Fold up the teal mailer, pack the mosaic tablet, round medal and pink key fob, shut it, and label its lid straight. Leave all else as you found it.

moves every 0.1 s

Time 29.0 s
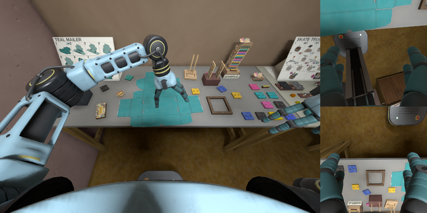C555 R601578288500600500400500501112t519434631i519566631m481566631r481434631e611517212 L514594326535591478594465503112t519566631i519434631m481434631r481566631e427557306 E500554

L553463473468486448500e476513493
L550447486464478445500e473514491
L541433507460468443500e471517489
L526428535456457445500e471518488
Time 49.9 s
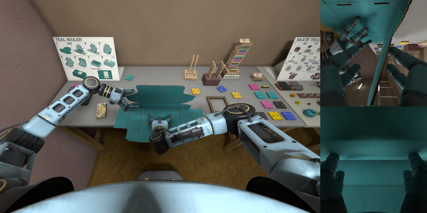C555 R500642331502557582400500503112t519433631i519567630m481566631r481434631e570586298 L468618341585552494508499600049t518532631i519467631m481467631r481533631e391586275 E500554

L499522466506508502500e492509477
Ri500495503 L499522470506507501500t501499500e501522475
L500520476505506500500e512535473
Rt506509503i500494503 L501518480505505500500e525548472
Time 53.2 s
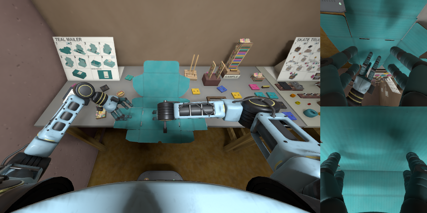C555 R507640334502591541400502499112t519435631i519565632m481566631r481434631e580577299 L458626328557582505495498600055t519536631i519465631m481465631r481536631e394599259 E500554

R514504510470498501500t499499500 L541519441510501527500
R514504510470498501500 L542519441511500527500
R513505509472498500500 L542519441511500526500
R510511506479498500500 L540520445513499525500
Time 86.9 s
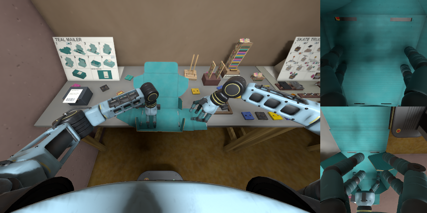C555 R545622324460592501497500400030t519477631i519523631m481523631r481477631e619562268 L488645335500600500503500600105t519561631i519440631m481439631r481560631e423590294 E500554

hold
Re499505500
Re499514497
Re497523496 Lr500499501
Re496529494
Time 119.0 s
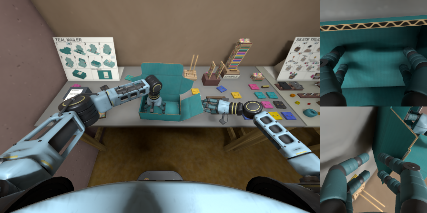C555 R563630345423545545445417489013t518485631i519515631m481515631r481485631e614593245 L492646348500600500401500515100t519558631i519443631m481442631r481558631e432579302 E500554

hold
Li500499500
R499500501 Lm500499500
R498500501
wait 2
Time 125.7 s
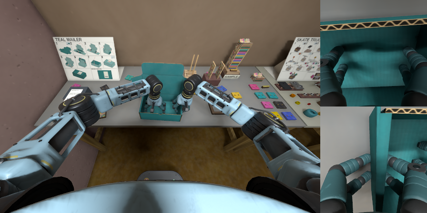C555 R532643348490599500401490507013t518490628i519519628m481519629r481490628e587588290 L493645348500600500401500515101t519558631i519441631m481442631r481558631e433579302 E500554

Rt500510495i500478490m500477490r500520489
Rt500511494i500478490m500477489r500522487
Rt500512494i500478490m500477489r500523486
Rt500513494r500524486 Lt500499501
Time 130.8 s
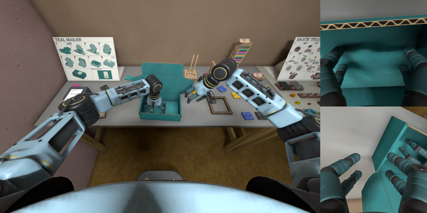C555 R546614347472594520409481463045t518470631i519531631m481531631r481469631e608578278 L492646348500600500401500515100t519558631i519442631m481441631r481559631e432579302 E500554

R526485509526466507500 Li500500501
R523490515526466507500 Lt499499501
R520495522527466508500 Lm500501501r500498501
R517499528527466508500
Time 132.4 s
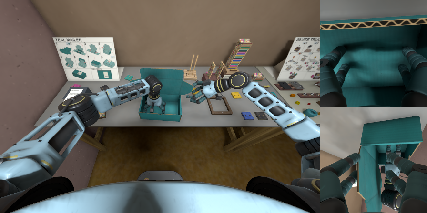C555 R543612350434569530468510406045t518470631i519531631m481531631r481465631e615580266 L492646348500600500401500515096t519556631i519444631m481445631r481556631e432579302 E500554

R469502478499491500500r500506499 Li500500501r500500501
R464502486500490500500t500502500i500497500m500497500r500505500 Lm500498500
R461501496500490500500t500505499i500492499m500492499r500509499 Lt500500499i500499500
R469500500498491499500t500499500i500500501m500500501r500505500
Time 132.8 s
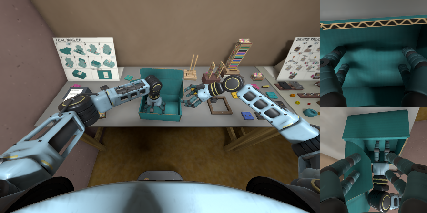C555 R533612344432569523476510403040t518472631i519528631m481528631r481464631e612582268 L492645348500600500401500515096t519557632i519444632m481445632r481557632e432579302 E500554

R493501494494496496500m500502501r500506500 Lm500499500
R518503484490500493500t500497501i500504500m500504500r500504500
R535505473487503491500i500502500m500502500
R536506470487504491500 Lm500499500r500501500
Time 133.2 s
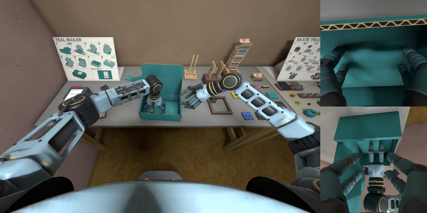C555 R535613341435574516479503402044t518469631i519530631m481530631r481470631e613581269 L492646348500600501401500515097t519557631i519443631m481444632r481556632e432579302 E500554

R525505478
R512503488r500499500
hold
hold
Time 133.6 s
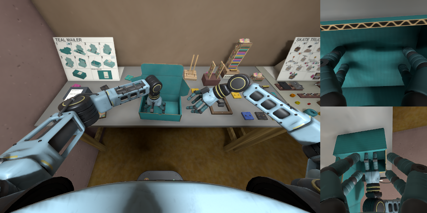C555 R541614335439579512476497403045t518470631i519530631m481530631r481471631e616578265 L492646348500600501401500515097t519557631i519444631m481444632r481556632e432579302 E500554

R500500499499500500500r500499500
Lt500501501
hold
hold
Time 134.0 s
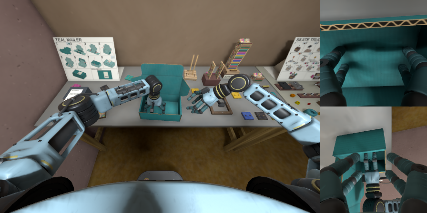C555 R541614335439579511476496403045t518470631i519530631m481530631r481470631e616578265 L492646348500600501401500515098t519557631i519444631m481444632r481556632e432579302 E500554

R492500499494509496500t500491500i500509500m500509500r500490500 L499496499
R485499497488518492500t500479500i500521500m500521500r500478500 L500482499e497490504
R478498496483526489500t500474500i500526500m500526500r500474500 L499462497499503498500
R476497495481529488500 L496443495500506497500t500499500i500501500m500501500r500499500
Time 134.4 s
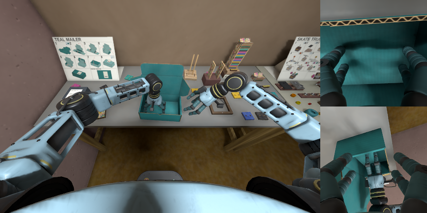C555 R538614333446583511463488408079t518451632i519547632m481547632r481453632e615578267 L492642347500600500401500515098t519558632i519443631m481443632r481557632e431577302 E500554

R475498494480530488500 L491433493500509495500t500500499i500499499m500499499r500501499
R475499496480531487500e474503534 L485434493501512494500
R473501500482531487500 L478447494502518491500i500498500
R470502503484532487500r500499500 L471463496505524488500t500501500i500499500m500499500r500501500
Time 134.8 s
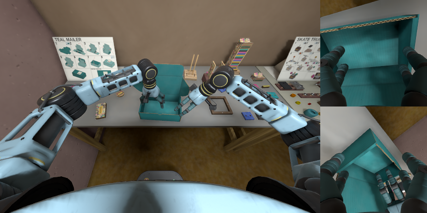C555 R531615333460591508434477429099t518442631i519557631m481557631r481443631e608580277 L489622346506600501404506527099t519558631i519442631m481443631r481558631e422570302 E500554

R467505506487533487500 L465476497506528485500
R465506509488534486500 L460484497508530483500
R465508511489534486500 L457487497508531483500
R466510513490533486500 L456489498509530483500
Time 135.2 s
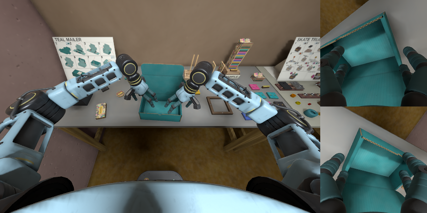C555 R522617335476597505410480460099t518442631i519557631m481557631r481442631e595581288 L479616345524597503419518555100t519558631i519442631m481442631r481558631e406570295 E500554

R469515513491531487500 L452489500513528484500
R473522513492528487500 L449488502518526485500
R479535513495521489500 L446488504522524486500
R486547512497515491500 L448489507524523486500
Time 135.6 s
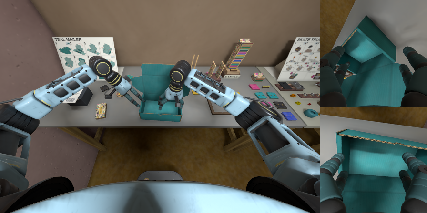C555 R513623340491600500401491491099t518442631i519557631m481557631r481442631e580582296 L464612346542590509442519579100t519558631i519442631m481442631r481558631e392571283 E500554

R492556512499509492500 L455493516525522486500
R496559511500506494500 L466497526526521485500
R499549508500504496500 L477500537526521485500e499508495
R500537504501502498500 L488503542525520486500
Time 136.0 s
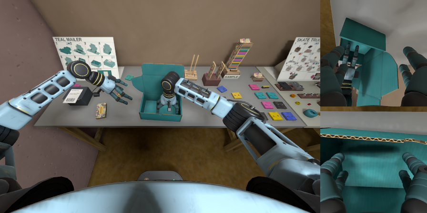C555 R511640344499600499400499500099t518442631i519557631m481557631r481442631e572586297 L452611353559578520464504593100t519558631i519442631m481442631r481558631e385571274 E500554

R501525501 L506502531519515490500
R502519499 L523502516
R502512498 L536500502
L540500494
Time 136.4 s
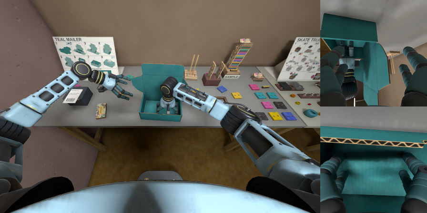C555 R511646345500600500400500501100t518442631i519558631m481558631r481442631e571588296 L456611361569569523476491597100t519558631i519442631m481442631r481558631e389575278 E500554

Rm500501500 L530502485501502500500
L517503474500504500500
Ri500501500 L505505465500505500500
L501505461499506500500
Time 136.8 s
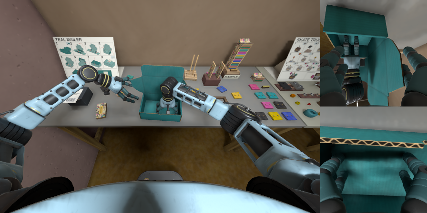C555 R511646345500600500400500501100t518442631i519558631m481558631r481442631e570588296 L463612355569569522479490597100t519558631i519442631m481442631r481559631e388576276 E500554

L506505462499508500500
L513504466500509500500r500498500e492496490
Rt501500500 L522502472500509500500r500496501
L529501478500509500500r500493502
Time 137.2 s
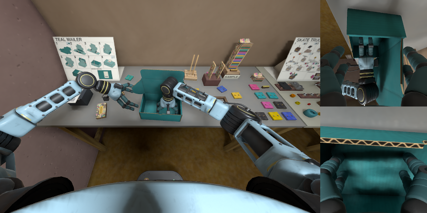C555 R511645345500600500400500501100t518442631i519558631m481558631r481442631e571588296 L466613344571569516487491599100t519558631i519442631m481442631r481564629e385574272 E500554

Rt501501500 L534500488500510500500r500491502
L533500495499510501500r500490503
L512500494496506504500r500490503
L486501490492501507500r500491502
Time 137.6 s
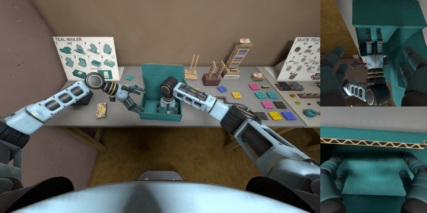C555 R511645345500600500400500501100t519442631i519558631m481558631r481442631e571588296 L474613341571570509496492600100t519558631i519442631m481442631r481558631e388576276 E500554

L466502481489497510500
L460504476488496511500r500496501
L469503479490497509500r500498501
Lr500503500
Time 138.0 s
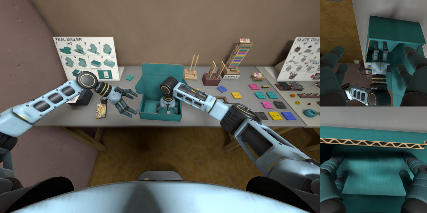C555 R511645345500600500400500501100t519442631i519558631m481558631r481442631e570588297 L464614335564577503493502600100t519558631i519442631m481442631r481552632e384572272 E500554

Lr500505499
Lr500505499
hold
hold
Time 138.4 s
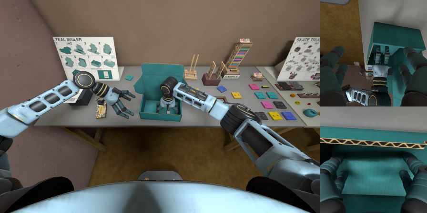C555 R511645345500600500400500501100t519442631i519558631m481558631r481442631e570588297 L461615333562578501492505600100t519558631i519442631m481442631r481557632e383572271 E500554

R500485497t500507501i500494500m500495500r500506501 L483501498497492504500t500494500i500506500m500506500r500495499
R499462496t500513500i500488500m500488500r500512500 L464501497494483508500t500488500i500512500m500512500r500489499
R498438495i500488500r500512500e506477511 L448501495491476511500t500488500r500489500
R501427491500501500500t500511500i500488500m500489500r500511500 L442500493491473513500t500493501i500510501m500510501r500491501
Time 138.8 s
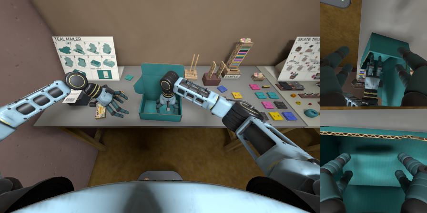C555 R510634343500600500400500501078t519454631i519548631m481548631r481452631e572585297 L451615332555583506475509596079t519547631i519452631m481452631r481548631e380568265 E500554

R514434481500508500500t500512500i500488500m500489500r500511500 L441501492490472513500t500497500i500504500m500503500r500497500
R530447471499517500500t500512500i500488500m500488500r500512500e537480498 L441502493490472514500t500493500i500511500m500511500r500489500
R546461465499526500500t500512500i500488500m500489500r500511500e555478490 L441502495489472514500t500501500i500500499m500500499r500501500
R557470462499532500500t500505500i500490500m500489500r500511500e564473483 L442501495490472514500t500501500i500498500m500498500r500502500
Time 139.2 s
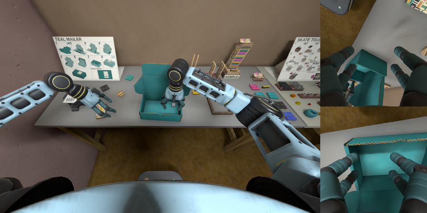C555 R519618336500600501402499519050t519468631i519535631m481536631r481465631e581579297 L432616331540591511446514583070t519544631i519458631m481458631r481543632e376562257 E500554

R563474465499535500500t500504500i500495500m500495500r500505500e565473476 L442501495490472514500t500503500
R566476469499536500500t500502500i500496500m500495500r500505500e561477470 L441501494490472514500
R568476476498536500500t500509498i500488497m500488497r500512497 L440502494490472513500m500499500
R569476483498537500500t500501500i500499500m500498500r500502500 L440502495490472513500
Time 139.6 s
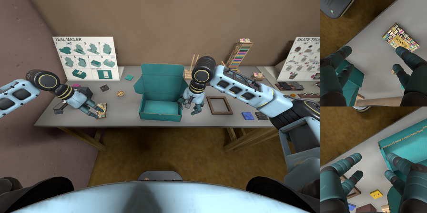C555 R538610327499600501416499554036t519474630i519526630m481526630r481474630e601571289 L413616330524597511422512562074t519545631i519455631m481455631r481546631e374558252 E500554

R569476489498537500500i500501500 L440502496490472513500
R569476492499537500500m500503501r500496501 L440502496489471514500
R569476495499537499500 L441502495489471514500
R570476496500537499500 L444502495490473513500
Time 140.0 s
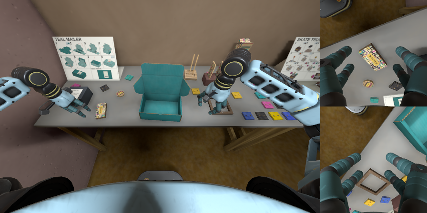C555 R559603325499600500443499582041t519471631i519529631m481528631r481471631e614566276 L394617329508600504406506534075t519545631i519455631m481454631r481546631e373557251 E500554

R570476497499537499500 L459501496493480510500
R569476495500537500500
R569476493500537500500 L491500499
R565478491500535499500
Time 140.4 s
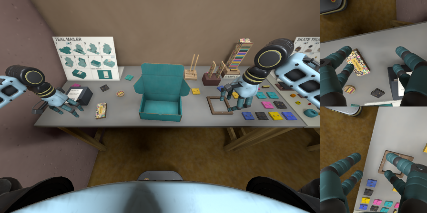C555 R580596324499600500479499598042t519471631i519529631m481528631r481471631e622560263 L385618328501600500402501521075t519545631i519455631m481454631r481546631e373558252 E500554

R548483492500525499500
R527490494
R511496497500506499500
hold
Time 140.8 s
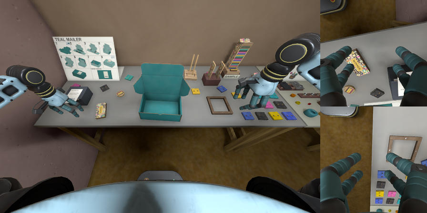C555 R590593322500600500496500600042t519471631i519529631m481528631r481471631e625557257 L385618328500600500402500521075t519545631i519455631m481454631r481546631e373558252 E500554

hold
R500500499500500500500
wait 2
R501500498
L499499498
hold
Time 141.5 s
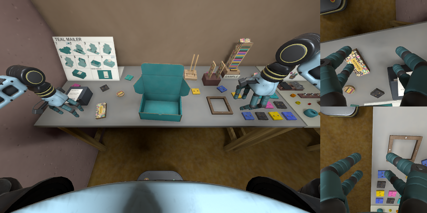C555 R590593322500600500497500600042t519471631i519529631m481528631r481471631e625557256 L385618328500600500402500521075t519545631i519455631m481454631r481546631e373558252 E500554

hold
hold
L500500499
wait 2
B502498502
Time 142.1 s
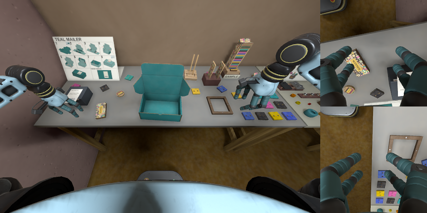C555 R590593322500600500496500600042t519471631i519529631m481528631r481471631e625557256 L385618328500600500402500521075t519545631i519455631m481454631r481546631e373558252 E500554

B507492506
B514483512
B522474519
B530465526
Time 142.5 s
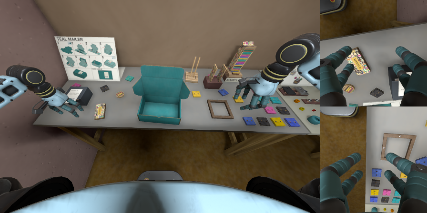C555 R591592322500600500497500600042t519471631i519529631m481528631r481471631e624557255 L386618329501600500402501521075t519545631i519455631m481454631r481546631e373558253 E500554

B536458531
B541453535
B544450537
B546448539
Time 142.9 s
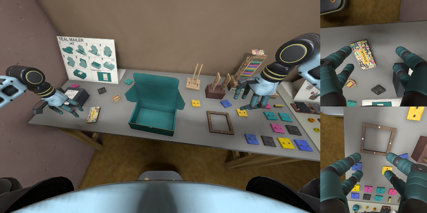C555 R590593322500600500496500600042t519471631i519529631m481528631r481471631e622557253 L385618328500600500402500521075t519545631i519455631m481454631r481546631e371558252 E500554

B546448540
B545449539
B542452536
B538456532
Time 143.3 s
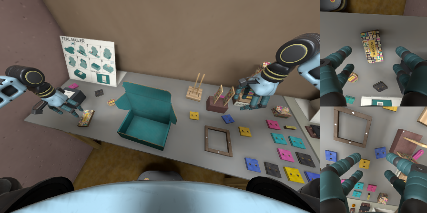C555 R590593322499600500496500600042t519471631i519529631m481528631r481471631e622557252 L385617328500600500402500521075t519545631i519455631m481454631r481546631e371558251 E500554

B532462528
L498500498500500500500 B526470523
B518479516
B511488509
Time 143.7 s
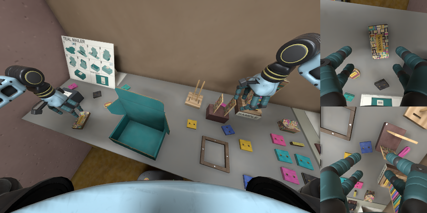C555 R590593321499600500496500600042t519471631i519529631m481528631r481471631e623556254 L384617327500600500402500521075t519545631i519455631m481454631r481546631e372557251 E500554

hold
hold
hold
hold
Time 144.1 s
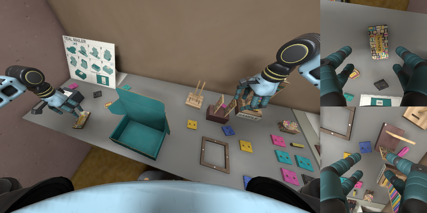C555 R590592322500600500496500600042t519471631i519529631m481528631r481471631e625557256 L385618328500600500402500521075t519545631i519455631m481454631r481546631e374558252 E500554

hold
hold
hold
hold
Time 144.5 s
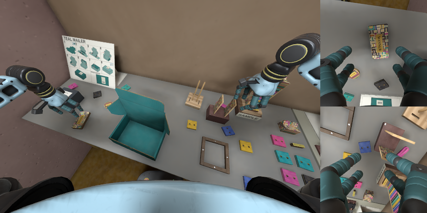C555 R590593322500600500496500600042t519471631i519529631m481528631r481471631e625557256 L385618328500600500402500521075t519545631i519455631m481454631r481546631e373558252 E500554

R508502519499510500500m500499500r500501500 L492519496500493500500t500497500i500502500m500503500r500497500
R517506541499521500500t500504499i500495499m500494499r500506499 L486535495500486500500t500496500i500506500m500506500r500494500
R524509560498530501500t500501500i500500501m500499500r500501500 L486536495500486500500t500498500i500502500m500502500r500497500
R527510567498533500500t500504499i500495499m500495499r500505499 Lt500495500i500509500m500509500r500492500
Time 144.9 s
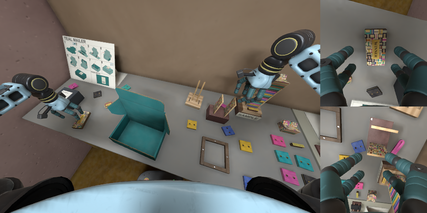C555 R595594334498600498517502599038t519473631i519527631m481526631r481474631e622559264 L382626327500600500400500509068t519542631i519458631m481458631r481542631e373559252 E500554

R528510569498534500500t500499500i500500501m500502500r500499500 L497509498t500501500i500499500m500499500r500501500
R528511566498534499500 L499502498t500501500
R525519559499531499500
R521530550499527499500i500501500
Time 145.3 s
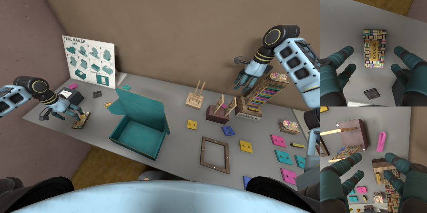C555 R603599354496600495550506587038t519472631i519527631m481527631r481474631e612562280 L381627327500600500400500508069t519543631i519458631m481458631r481542631e373559251 E500554

R514547534500518499500
R508560518
R504570506e492522503
R503570500e495522499
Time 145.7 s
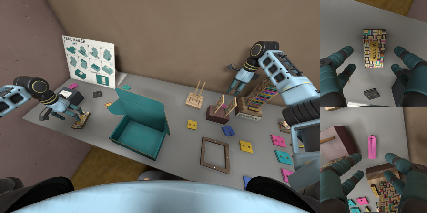C555 R606616361496600495560506580039t519472631i519527631m481527631r481473631e605566287 L381628327500600500400500508069t519543631i519457631m481457631r481543631e373559251 E500554

R502553499
hold
hold
R500503498
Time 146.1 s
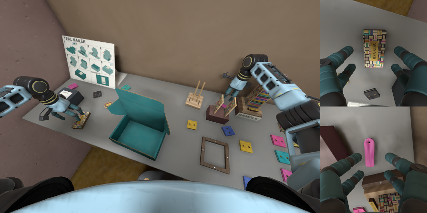C555 R606627361497600496560505580039t519472631i519527631m481527631r481473631e604570286 L381628327500600500400500508069t519543631i519457631m481457631r481543631e373559251 E500554

hold
hold
R499509497500501500500 L500513504
R498519496 L500527509500501500500
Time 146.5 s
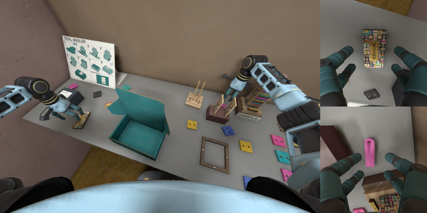C555 R606628360497600496560505580039t519472631i519527631m481527631r481473631e604570286 L381629327500600500400500508069t519543631i519457631m481457631r481543631e373559252 E500554

R496527494 L500539510
R496530494500501500500 L501543508
R496531493 L500539504
R497530493 L501531501
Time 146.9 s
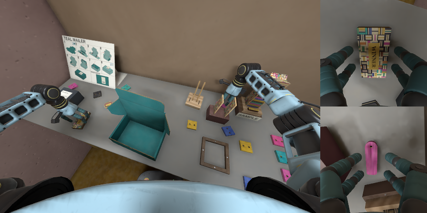C555 R605638359497600496561505579039t519472631i519527631m481527631r481473631e604574285 L381642330501600500400501508069t519543631i519457631m481457631r481543631e375565256 E500554

R498528495 L500519499
R499524496
R499516498
hold
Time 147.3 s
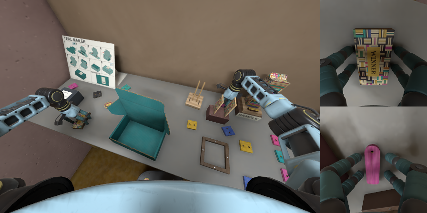C555 R604645358497600496561505579039t519472631i519527631m481527631r481473631e603577285 L381646330500600500400500509069t519543631i519457631m481457631r481543631e376566257 E500554

hold
hold
Rt500505500i500494500m500495500r500505500 Lt500495500i500505500m500505500r500495500
Rt500511500i500488500m500489500r500511500 Lt500489500i500511500m500511500r500489500
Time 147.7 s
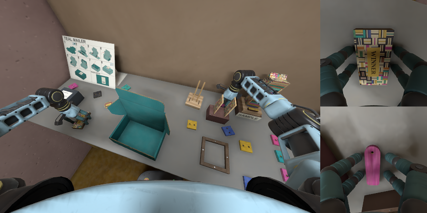C555 R604645358497600496561505579035t519475631i519526631m481525631r481476631e603577285 L381646330500600500400500509065t519540631i519459631m481459631r481541631e376566257 E500554

Rt500511500m500489500r500511500 Lt500489500i500511500m500511500r500489500
Rt500501500i500497500m500498500r500502500 Lt500498500i500504500m500504500r500496500
Rt500503498i500492497m500492497r500508497 Lt500494498i500511498m500510498r500490498
Rt500509497i500484494m500484494r500515494 Lt500488497i500519496m500518496r500482496
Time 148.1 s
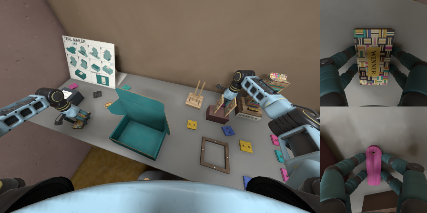C555 R604645358497600496561505579023t519480630i519520631m481520631r481481631e603577285 L381646330500600500400500509053t519534631i519465631m481466631r481535631e376566257 E500554

Rt500512496i500482493m500481493r500519493 Lt500486498i500520496m500520496r500480496
Rr500518493 Lt500488498
hold
Rt500510496m500483493
L501498499
L501492499
R500499499 L501482499
R501492499 L500468499
